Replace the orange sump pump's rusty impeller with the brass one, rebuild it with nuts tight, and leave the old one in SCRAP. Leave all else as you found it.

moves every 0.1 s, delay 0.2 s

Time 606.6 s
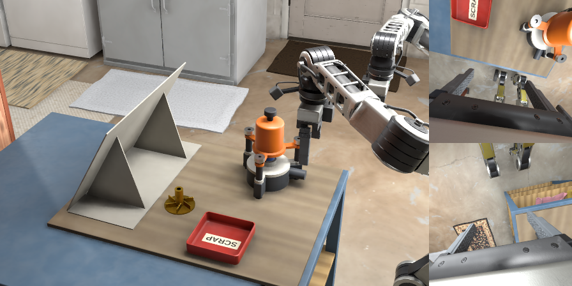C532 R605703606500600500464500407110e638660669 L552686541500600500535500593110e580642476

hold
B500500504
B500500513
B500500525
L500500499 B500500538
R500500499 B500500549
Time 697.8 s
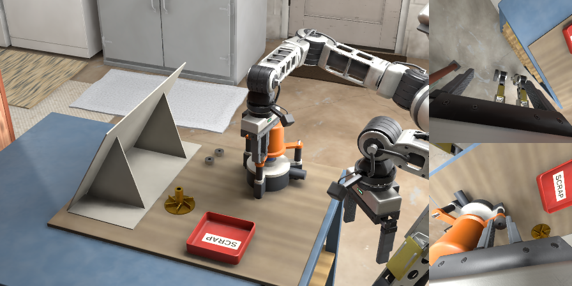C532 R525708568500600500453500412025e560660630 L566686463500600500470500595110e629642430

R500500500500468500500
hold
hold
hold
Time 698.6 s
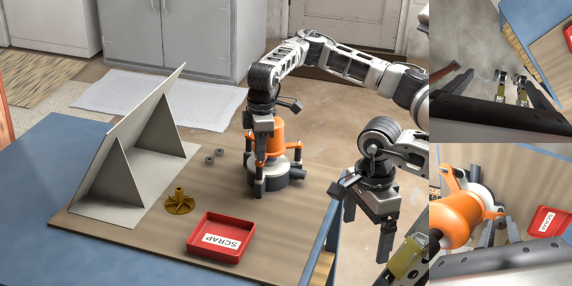C532 R525705567500600500507500400025e560660630 L566686463500600500470500595110e629642430

R529498491500545500500e505490503
R531512494500548499500e504497506
R530519498500549499500e504502509
R530521500500548500500e505502510
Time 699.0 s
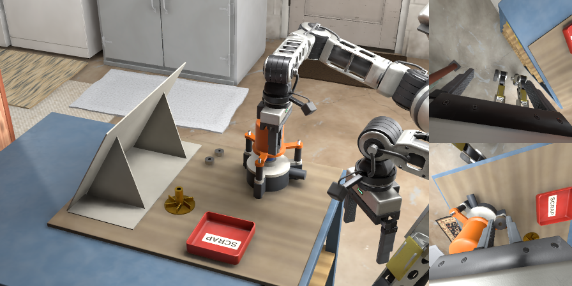C532 R535701564500600500453500411025e562655630 L566686463500600500470500595110e629642430

R531521503500548500500e506502511
R530522506500548500500e506504512
R528528509499547500500e506508512
R526535510500544500500e505511513
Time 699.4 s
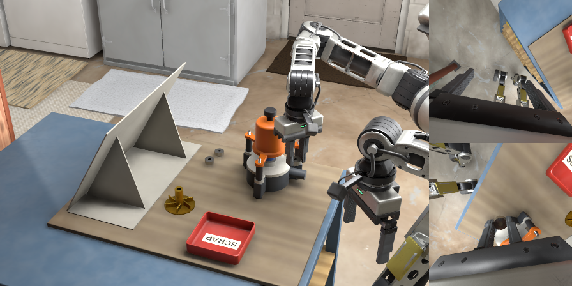C532 R549710564500600500406500465025e564656634 L566686463500600500470500595110e629642430

R521540510500537499500e503513510
R516542508500528499500
R509535505500515500500
R503526502
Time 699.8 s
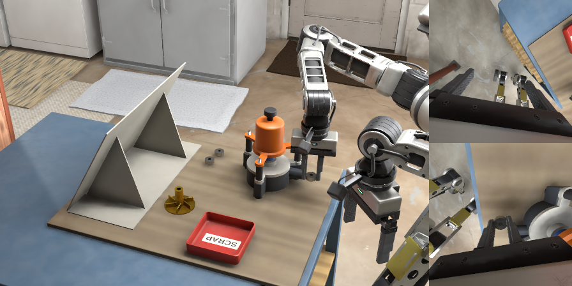C532 R559726568500600500403500524025e566660639 L566686463500600500470500595110e629642430

R500516500
R499509500
R499503500
hold
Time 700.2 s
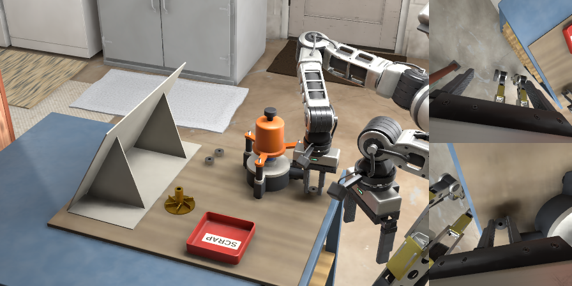C532 R561737569500600500405500532025e565665639 L566686463500600500470500595110e629642430

hold
R500501500500501500540
R500501500500501500540
R499501500500500500540
R499500500500499500534
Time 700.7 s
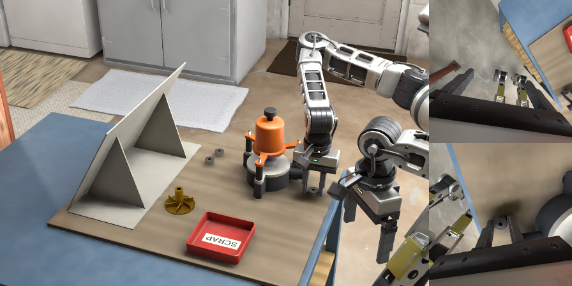C532 R561737569500600500406500533046e565666639 L566686463500600500470500595110e629642430

hold
hold
R500494500
R500483499
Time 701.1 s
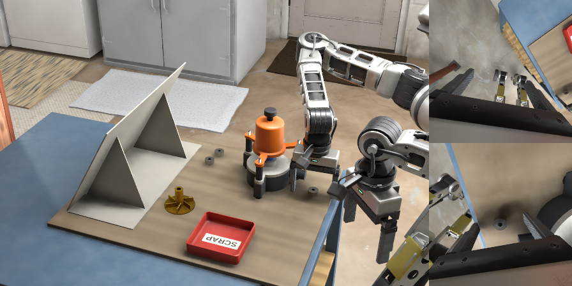C532 R560737569500600500405500532095e565666639 L566686463500600500470500595110e629642430

R498469498
R495455497e505480500
R490450493500498500500e503476496
R484453488500497500500
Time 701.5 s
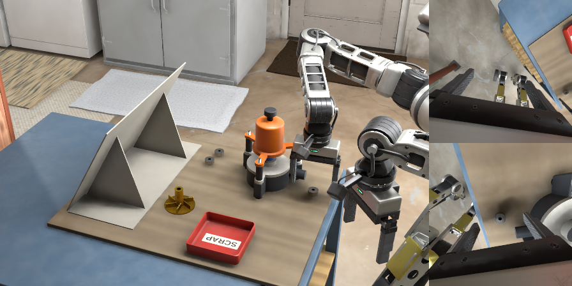C532 R560727569500600500405500532095e566663640 L566686463500600500470500595110e629642430

R476458484500496500500
R469461482500495500500
R465462485500495500500
R462462491500495500500
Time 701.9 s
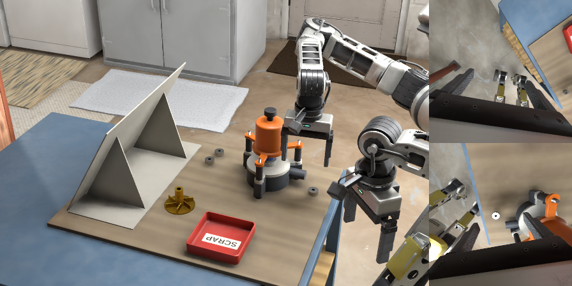C532 R551707563500600500404500527095e565654635 L566686463500600500470500595110e629642430

R464461502500494500500
R470461517500494500500
R479462529500495501500e509490509
R488461536500495501500e514489515
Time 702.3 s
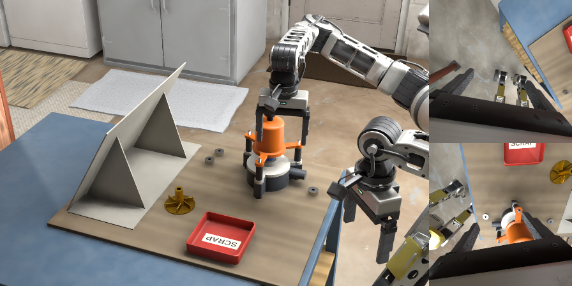C532 R536690562501600500402501519095e563649627 L566686463500600500470500595110e629642430

R496470540500494500500e517490520
R500486542501494500500e518498525
R502501535501496500500
R502513520500497500500
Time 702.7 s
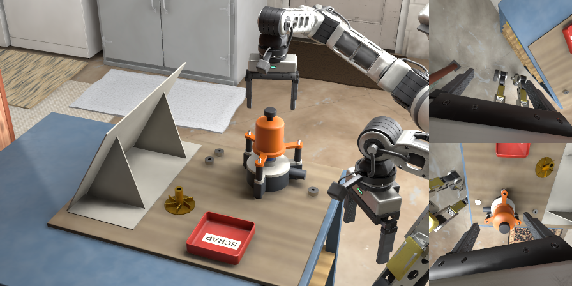C532 R532675578500600499401500510095e568645633 L566686463500600500470500595110e629642430

R500515508
R500510502
R500504500
hold
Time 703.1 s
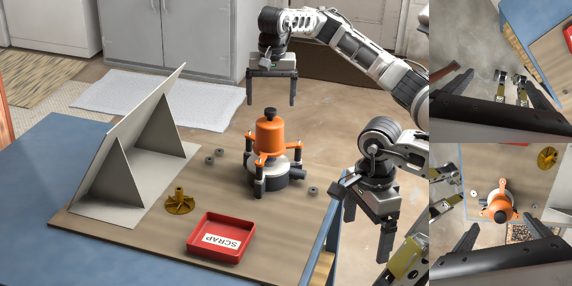C532 R532680586500600500400500506095e572648641 L566686463500600500470500595110e629642430

hold
hold
R500508500
R501517500
R500524500
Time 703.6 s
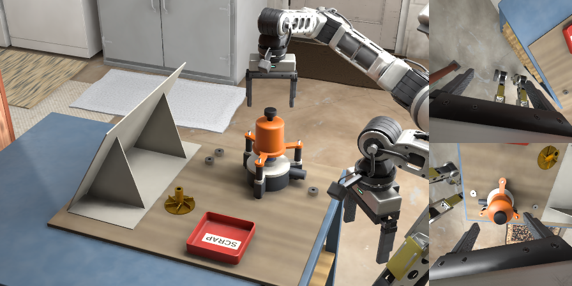C532 R532680586500600500400500507095e572649641 L566686463500600500470500595110e629642430

R500527500
R500528500
R500527500
R500519500
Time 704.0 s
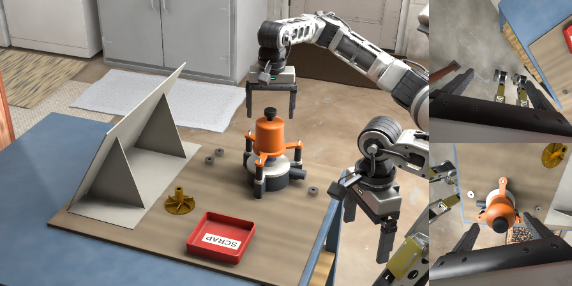C532 R532690586500600500400500507095e572653643 L566686463500600500470500595110e629642430

R500511500
R500504500
hold
R500500500
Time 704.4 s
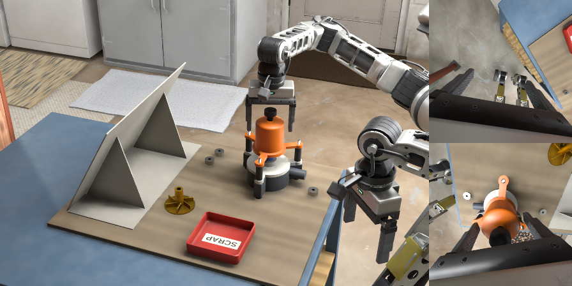C532 R532698586500600500400500507095e572656645 L566686463500600500470500595110e629642430

hold
R500500500500500500460
R500500500500500500460
R500500500500500500460
R500500500500500500490
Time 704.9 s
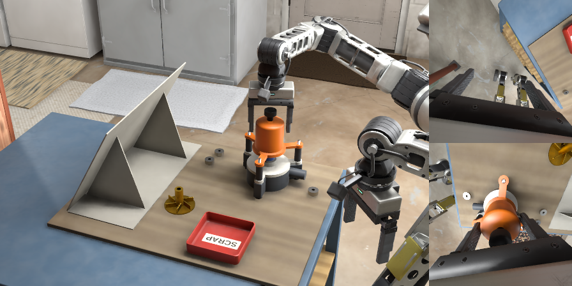C532 R532699586500600500400500507072e572656645 L566686463500600500470500595110e629642430

R500498500500500500490
R500488500500500500490e501492498
R501476498500501500500
R506468487500508501500
R513468475500516501500
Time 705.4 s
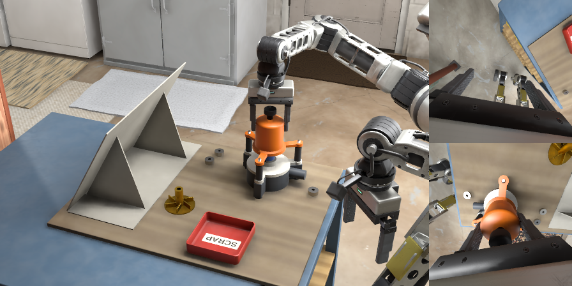C532 R532696586501600500400501507072e572655645 L566686463500600500470500595110e629642430

R518487465500523500500
R520509459500528500500
R522522457500529500500e489490477
R522524457500529500500e489489474
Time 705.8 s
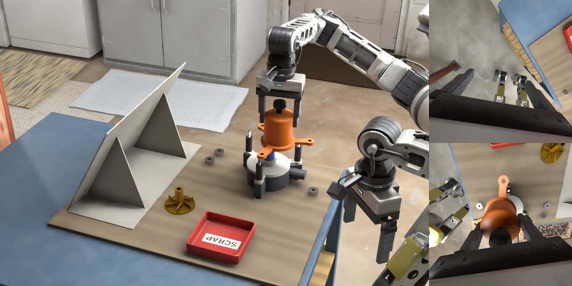C532 R538689574500600500406500534072e570649639 L566686463500600500470500595110e629642430

R519530463500525500500e488495475
R514538471500519500500e487503479
R509543481500513500500e488509484
R507542488500509500500e490511488
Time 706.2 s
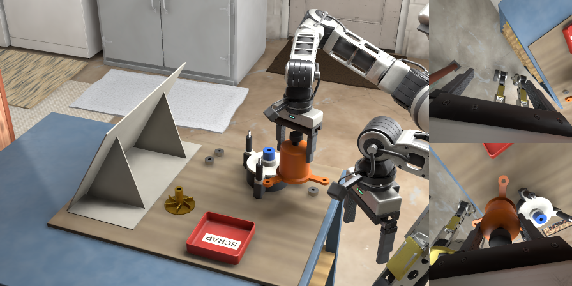C532 R546703557500600500426500568072e564646628 L566686463500600500470500595110e629642430

R504536495e492512493
R501527499e494512496
R500516500e497507499
R500507500e499503499
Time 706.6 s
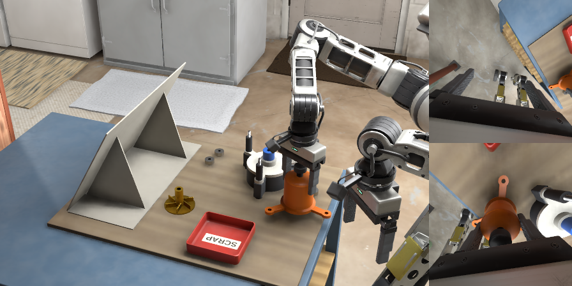C532 R548721552500600500434500575072e560651622 L566686463500600500470500595110e629642430

hold
hold
hold
R500501500500500500523
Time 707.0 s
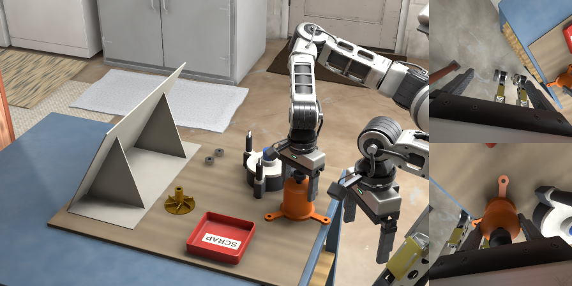C532 R548724552500600500434500575072e559653622 L566686463500600500470500595110e629642430

hold
hold
R501501501
R501495501
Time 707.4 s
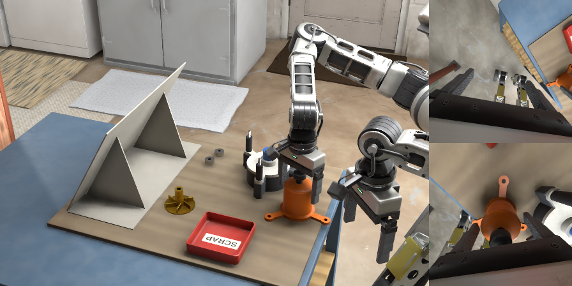C532 R548724552500600500434500575095e559653622 L566686463500600500470500595110e629642430

R500485500
R500475506
R502469519500499500500
R503468531500498500500
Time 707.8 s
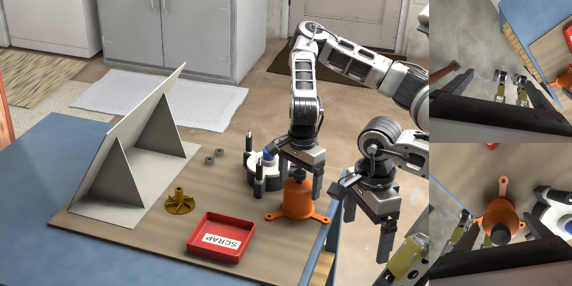C532 R548720553500600500434500575095e559652622 L566686463500600500470500595110e629642430

R504470540500498500500e523496537
R504471544500497500500
R504472546501497500500
R504481545501497499500
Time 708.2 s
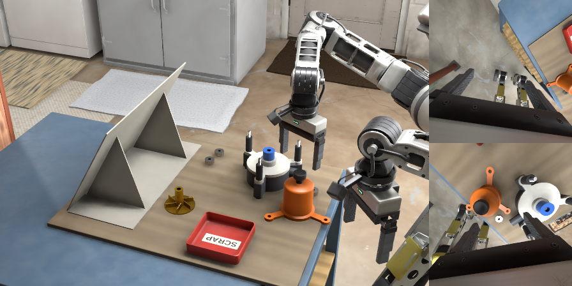C532 R550706567500600499432500573095e567649635 L566686463500600500470500595110e629642430

R503494542501497499500
R502506532
R501514518
R501514507
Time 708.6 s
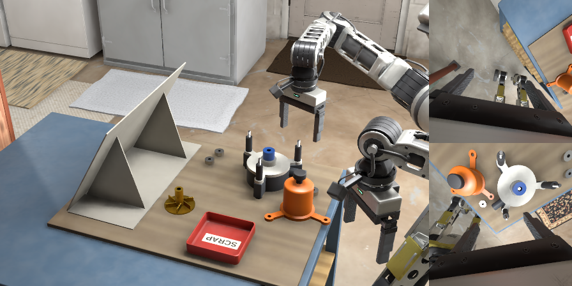C532 R552700586500600500429500570095e578655650 L566686463500600500470500595110e629642430

R500508502
R500503500
hold
hold
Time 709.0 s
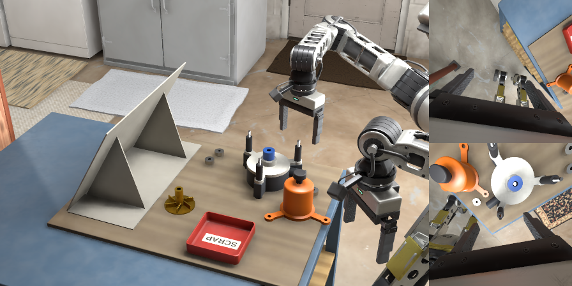C532 R552705589500600500429500570095e581659654 L566686463500600500470500595110e629642430

hold
R500510500500500500460
R500520500500500500460
R500526500500500500460
R500527500500500500480
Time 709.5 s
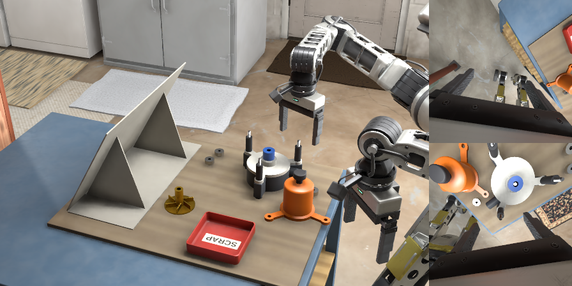C532 R552706589500600500429500570090e581660654 L566686463500600500470500595110e629642430

R500522500e500504501
R500513500e501500501
R500505500
hold
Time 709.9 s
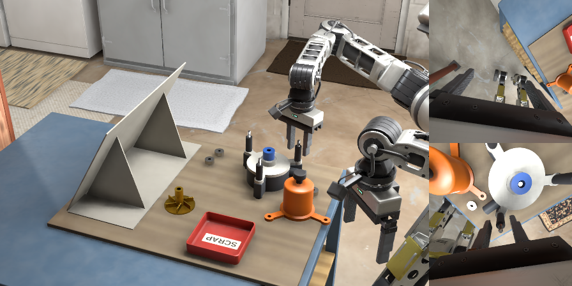C532 R552717589501600501429500570039e581663655 L566686463500600500470500595110e629642430

hold
R500500500499500500460
hold
hold
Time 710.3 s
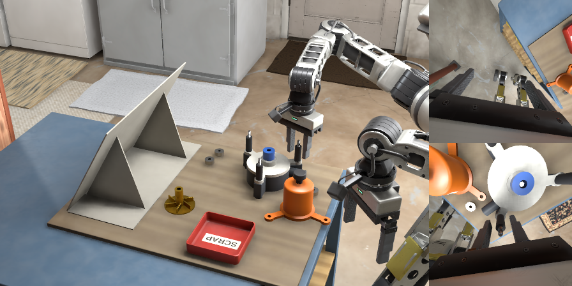C532 R552719589500600500429500570039e581663655 L566686463500600500470500595110e629642430

hold
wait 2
R500493500
R500481500
R499468500
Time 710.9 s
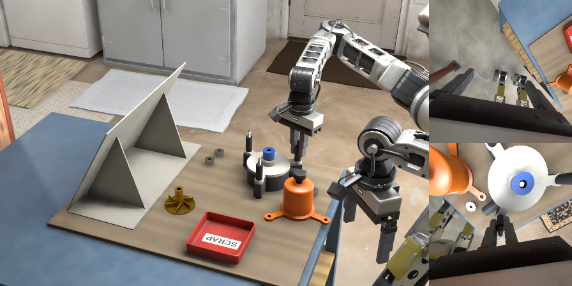C532 R552719589500600500429501570016e581663655 L566686463500600500470500595110e629642430

R500459500
R497458493501499500500
R491465482501497500500
R482480470500495500500e480475473
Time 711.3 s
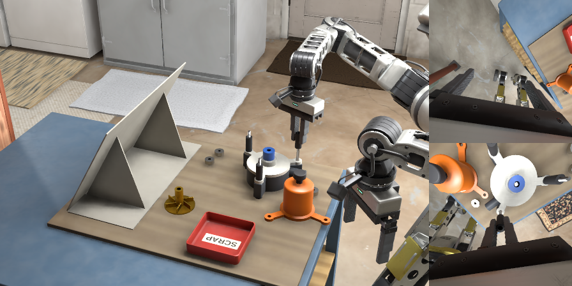C532 R552706589500600499429501570016e582660654 L566686463500600500470500595110e629642430

R475500462500493500500e475479466
R469512459500493500500e472487461
R465516460500493501500e473494460
R462517463499492501500e475499459
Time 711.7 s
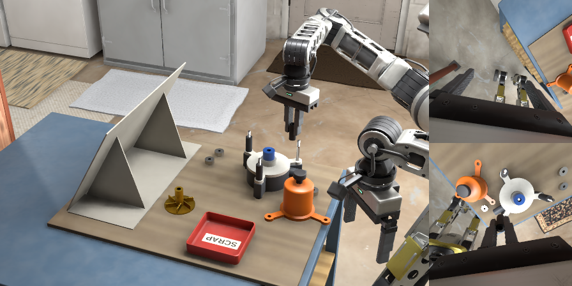C532 R545697577500600500424500565016e573650643 L566686463500600500470500595110e629642430

R459517467499492501500
R461523473499494501500
R468535480500495501500
R474545487500496500500
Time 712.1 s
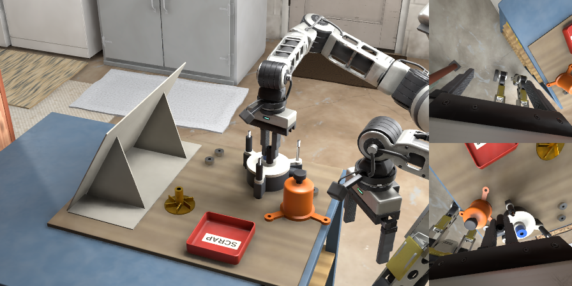C532 R529704561501600500417500556016e562649625 L566686463500600500470500595110e629642430

R477549490500496500500
R482546493500497501500
R490537497
R497526500
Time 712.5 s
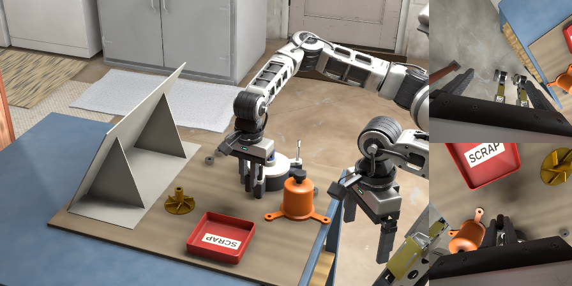C532 R516721554501600500414501550016e555657614 L566686463500600500470500595110e629642430

R500515501
R500507500
hold
hold
